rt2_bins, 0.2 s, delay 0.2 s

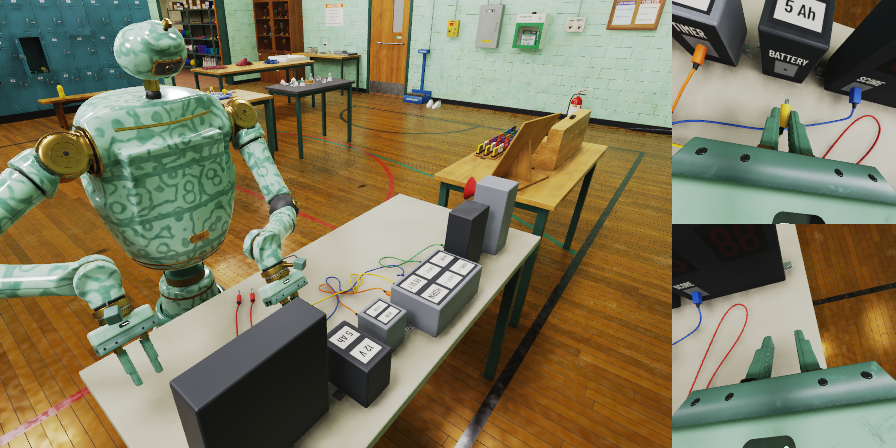R 456 -316 141, 56 0 -83, 0 -100 0, 30. L 539 19 89, 59 -1 -81, 0 -100 1, 13. Base. Camera 1092 -475 754, -58 66 -47, 76 66 -1

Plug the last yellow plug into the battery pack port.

0 128 128 128 128 128 128 186 134 129 124 128 128 128 254 128 128 128
